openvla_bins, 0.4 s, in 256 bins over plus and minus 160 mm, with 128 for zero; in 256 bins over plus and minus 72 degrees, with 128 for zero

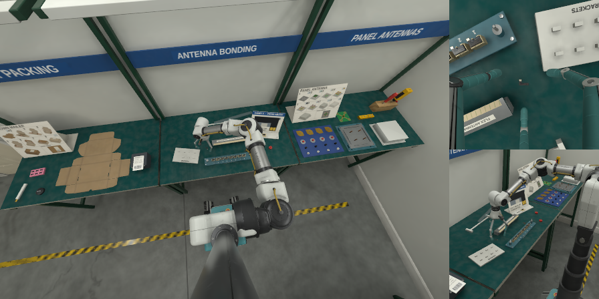R -156 -26 1233, -3 47 88, -69 -64 33, 100, tips 0 -56 200, 49 28 199, -49 28 199. Base. Camera 1160, 0 -41 -91

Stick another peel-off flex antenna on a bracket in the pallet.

115 121 130 134 108 112 146 128 128 128 128 128 128 128 128 128 128 128 128
